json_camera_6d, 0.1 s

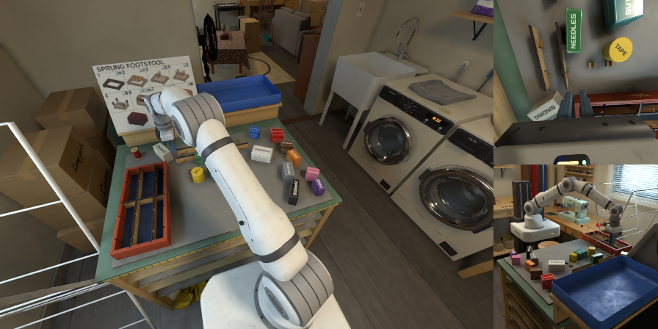R -324 -68 866, 0 68 73, 30 70 -65, 14. Base. Camera 715, 0 -68 -73
{"arm": {"position": [-0.324, -0.068, 0.866], "rotation": [0.953, -0.222, 0.204, 0.301, 0.698, -0.649], "gripper": 0.014}, "base": [0.000, 0.000, 0.000]}

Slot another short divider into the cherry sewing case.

{"arm": {"position": [-0.305, -0.103, 0.900], "rotation": [0.954, -0.222, 0.202, 0.301, 0.701, -0.647], "gripper": 0.014}, "base": [0.000, 0.000, 0.000]}
